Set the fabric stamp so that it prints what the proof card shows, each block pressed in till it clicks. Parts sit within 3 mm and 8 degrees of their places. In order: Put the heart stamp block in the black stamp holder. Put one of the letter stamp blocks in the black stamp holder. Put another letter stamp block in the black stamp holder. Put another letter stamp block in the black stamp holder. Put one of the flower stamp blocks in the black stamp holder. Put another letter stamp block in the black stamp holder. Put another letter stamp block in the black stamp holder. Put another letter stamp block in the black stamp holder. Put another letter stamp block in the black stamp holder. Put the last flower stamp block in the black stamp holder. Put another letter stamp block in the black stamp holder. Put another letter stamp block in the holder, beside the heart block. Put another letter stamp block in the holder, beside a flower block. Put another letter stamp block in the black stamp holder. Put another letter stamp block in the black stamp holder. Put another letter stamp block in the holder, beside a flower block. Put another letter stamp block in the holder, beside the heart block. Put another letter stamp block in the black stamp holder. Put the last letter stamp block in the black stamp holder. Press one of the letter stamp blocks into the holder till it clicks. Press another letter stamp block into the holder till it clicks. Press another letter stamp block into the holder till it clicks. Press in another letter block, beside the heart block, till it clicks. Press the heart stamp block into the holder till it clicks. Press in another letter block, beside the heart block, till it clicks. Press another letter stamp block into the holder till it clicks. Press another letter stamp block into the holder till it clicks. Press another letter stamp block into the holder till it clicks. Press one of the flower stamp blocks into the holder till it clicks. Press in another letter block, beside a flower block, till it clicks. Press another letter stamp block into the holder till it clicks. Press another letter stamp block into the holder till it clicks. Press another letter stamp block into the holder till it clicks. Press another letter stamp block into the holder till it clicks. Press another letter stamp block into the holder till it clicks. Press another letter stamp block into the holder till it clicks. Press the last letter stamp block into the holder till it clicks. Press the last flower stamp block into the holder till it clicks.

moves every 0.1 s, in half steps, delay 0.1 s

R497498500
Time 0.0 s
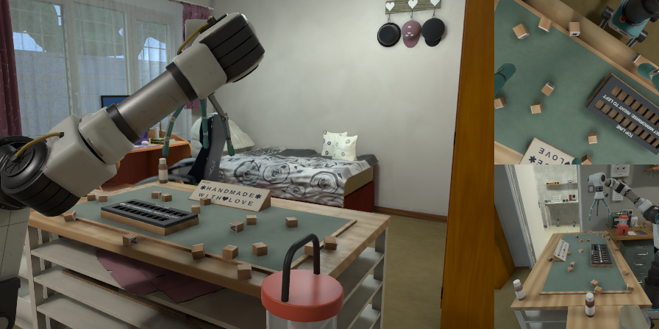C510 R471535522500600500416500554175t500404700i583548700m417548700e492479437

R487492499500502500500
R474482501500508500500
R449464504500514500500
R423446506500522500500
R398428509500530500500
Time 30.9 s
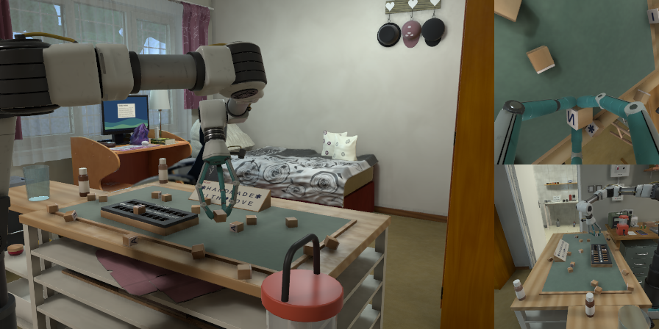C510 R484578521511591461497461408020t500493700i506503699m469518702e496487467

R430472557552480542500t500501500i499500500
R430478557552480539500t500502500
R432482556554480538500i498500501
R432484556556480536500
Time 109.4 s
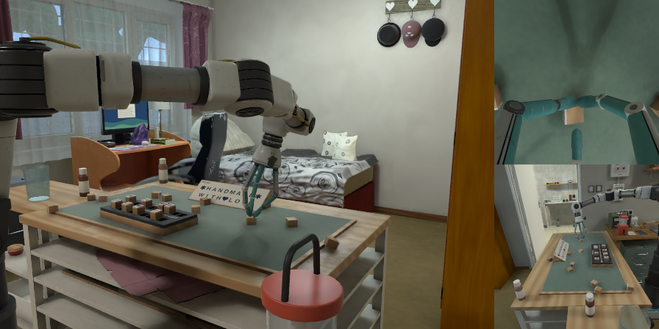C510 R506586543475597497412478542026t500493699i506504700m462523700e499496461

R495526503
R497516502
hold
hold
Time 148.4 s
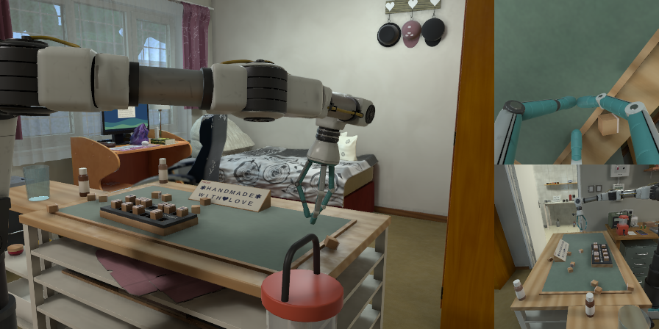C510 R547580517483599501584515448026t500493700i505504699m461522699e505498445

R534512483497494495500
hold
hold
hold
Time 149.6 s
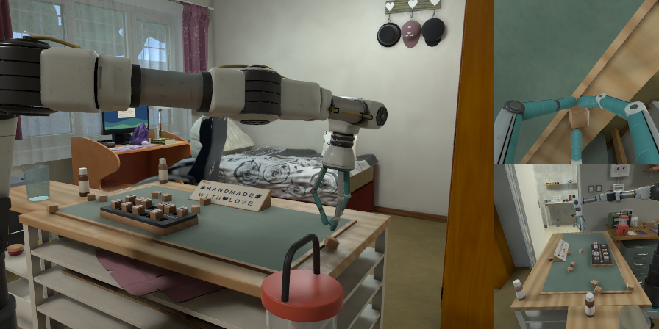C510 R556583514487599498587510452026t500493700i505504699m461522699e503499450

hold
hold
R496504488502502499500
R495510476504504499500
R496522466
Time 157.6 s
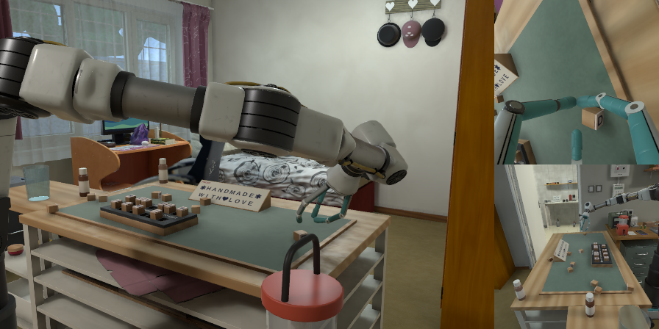C510 R547581516468574559485558420026t500493700i506503699m461523700e505510412

hold
hold
hold
R494498499
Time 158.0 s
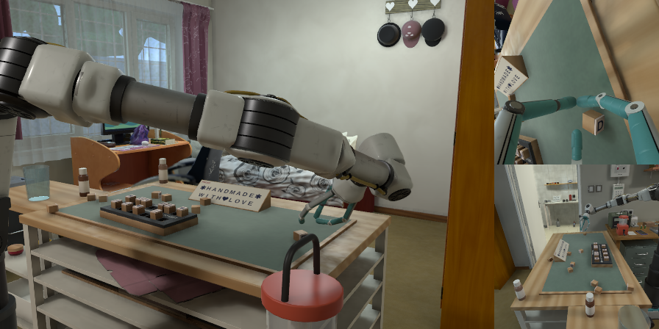C510 R548581516466568564483563424026t500493700i506503699m461523700e505512412

hold
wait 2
R485504493500502500500
R475510486
R468522479500504500500e498496467
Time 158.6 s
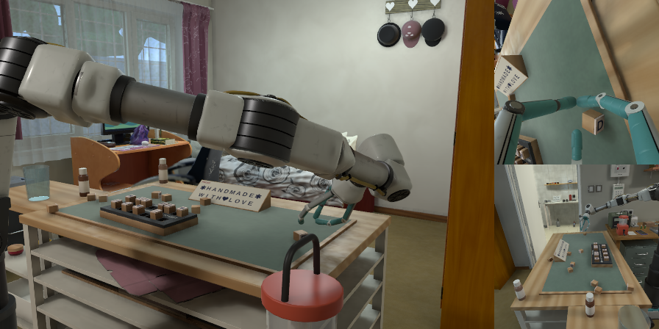C510 R547582516466568565483563424026t500493700i506503699m461523700e505512412

R465528478e497498468
R473534483e496504481
R481536491e495514496
R488534494e497518507
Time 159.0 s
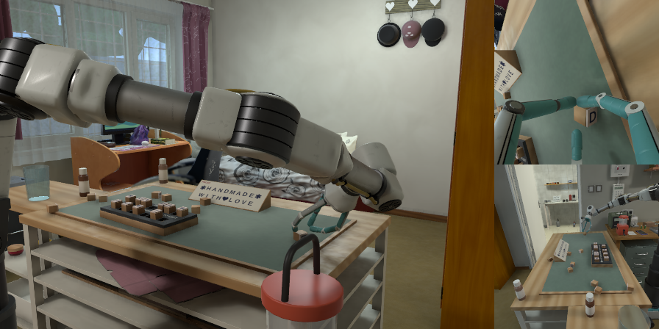C510 R543586513467568565482563425026t500493700i506503699m461523700e504511406

R490528497e496520508
R493516497
hold
R494500499
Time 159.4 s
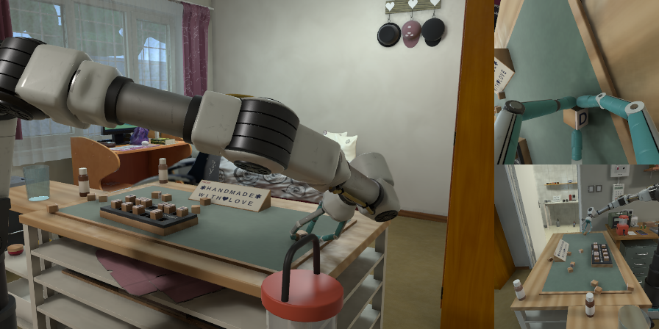C510 R542591513467568565482563425026t500493700i506503699m461523700e504513405

hold
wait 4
R497496500
R500496500
hold
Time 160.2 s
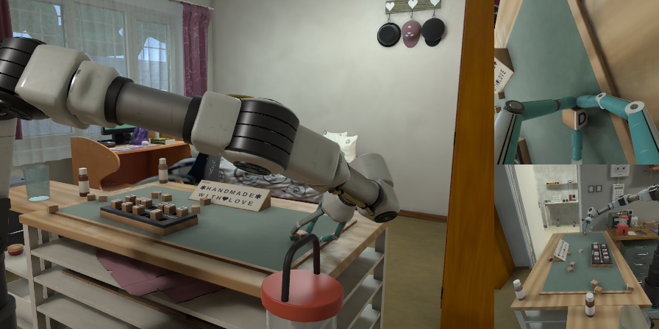C510 R542591513467568565482563425026t500493700i506503699m461523700e504514405

hold
hold
hold
Rm504497500
Rm502499501
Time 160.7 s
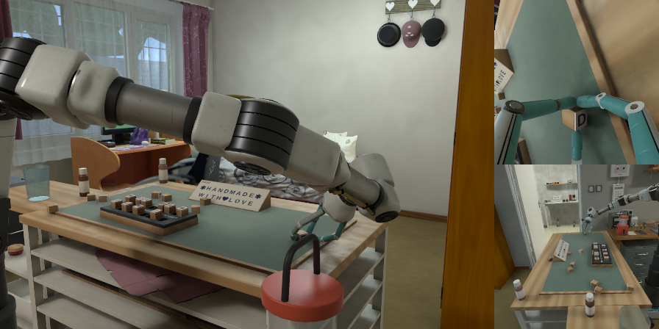C510 R543591513467568565482563425026t500493700i506503699m461523700e504514406

Rm502499501
Rm502499501
Rm502499501
Rm502499501
Rm502498501
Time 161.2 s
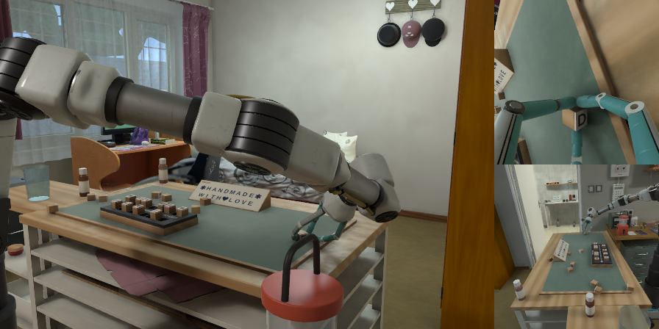C510 R543591513467568565482563425023t500493700i506503699m465520701e504514406

Rm503498500
Rm504498500
Rm504498500
hold
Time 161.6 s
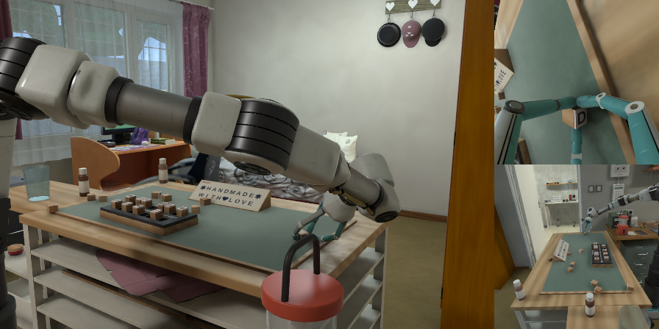C510 R543591513467568565482563425020t500493700i506503699m468518702e504514406

Rm503498500
Ri499500500m504498500
hold
R494494499m503498500
R494480499500502500500
R490462503498504501500t500502499i498500500
R471442511493510510500i497501500
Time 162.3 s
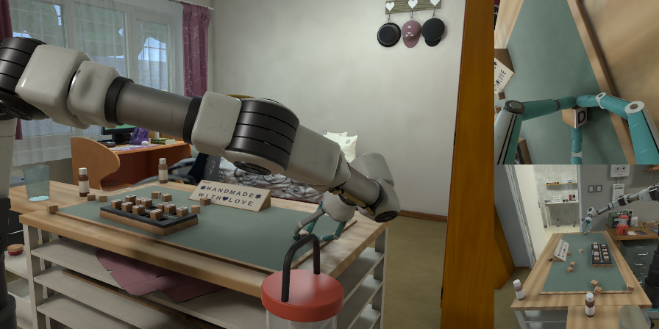C510 R542591513467568565482563425020t500493700i506503699m469518702e504514405

R443428524485520520500t500503499
R408428539474534536500
R381434553465546547500
R361446560456556559500
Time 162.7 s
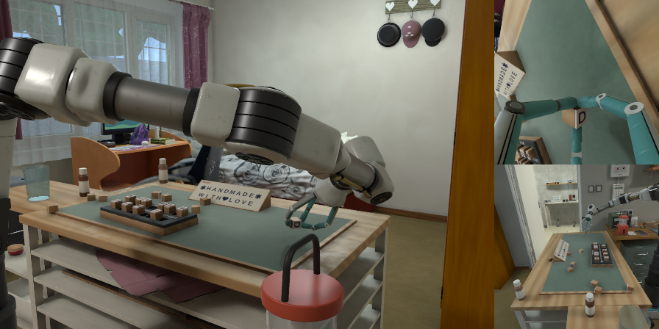C510 R536582516467570564470556423019t500494699i506504700m469518702e504509402

R353456566449566566500
R350464568442576571500e510474535
R348470569436582573500
R348474567434588572500
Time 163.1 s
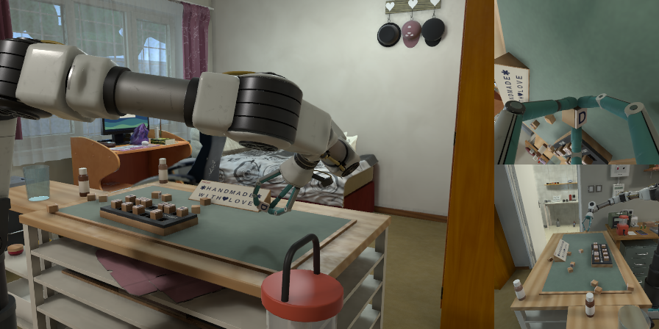C510 R514575525463574557432521429019t500495699i506504700m469518702e505504403

R350478566431590572500
R351482567427594570500
R351484567424596569500e509472595
R348486569423598565500e505468607
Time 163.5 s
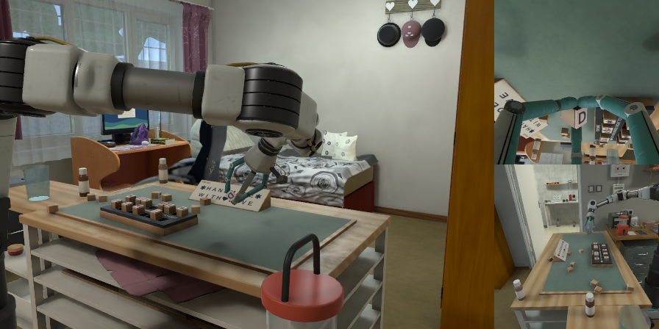C510 R491572535459578547409471470019t500495699i506504700m469518702e507500413

R347488568423598560500e500470613
R347490568424596555500e493470618
R346494566426592551500
R346498566430586543500
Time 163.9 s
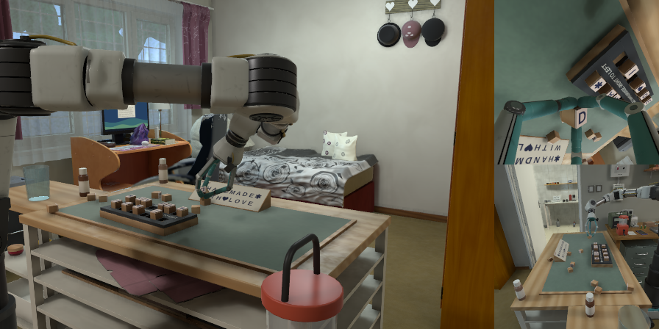C510 R468571545454581537425443533019t500495699i506504700m469518702e507495431

R348500567436578538500
R358502562445566530500
R370506556456554524500
R400512542470538517500
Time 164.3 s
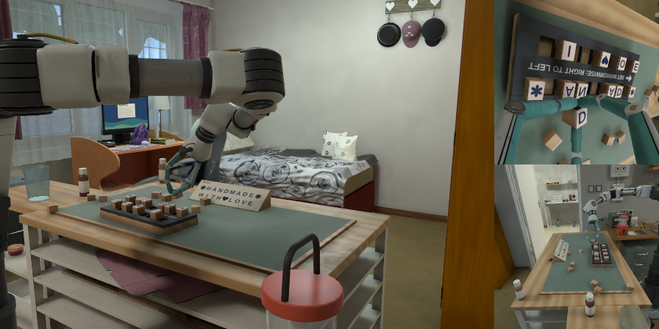C510 R444571554451583527462451578019t500495699i506504700m469518702e503491451

R429516528481524511500
R460516514489514505500
hold
hold
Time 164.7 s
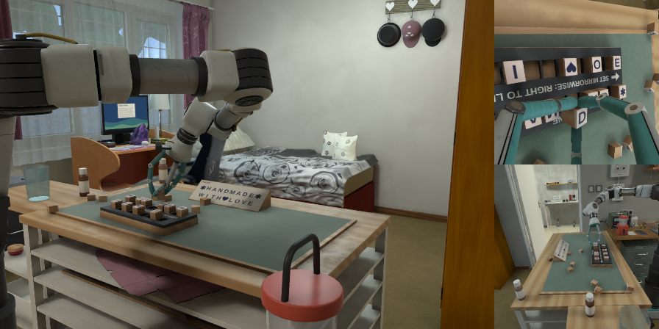C510 R431574560449583524479461590019t500495699i506504700m469518702e499490462

hold
hold
R498510497510500500500
R498522494518500502500
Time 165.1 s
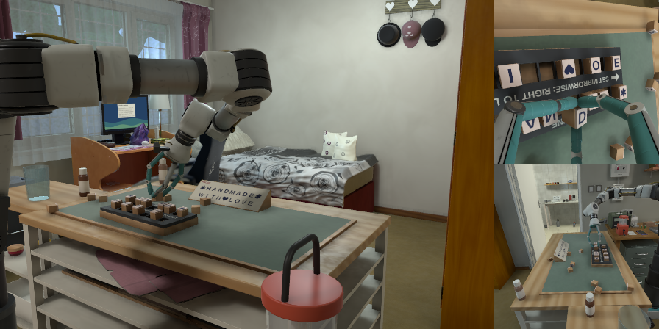C510 R430574560449583524480462590019t500495699i506504700m469518702e498490462

R499530491518500502500
R500530493
R498522497
R496516501
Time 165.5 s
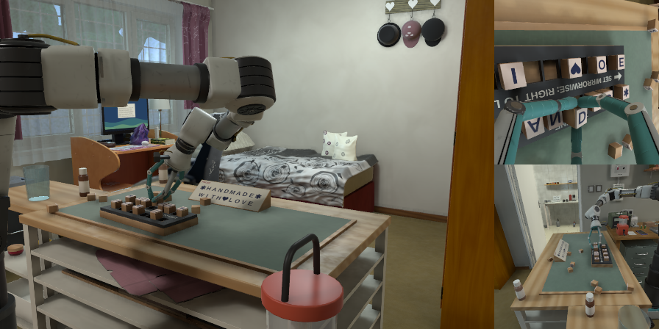C510 R431578559448580531481454587019t500495699i506504700m469518702e500494458

R494510502
R492506503
R496504505
R499502506503500500500
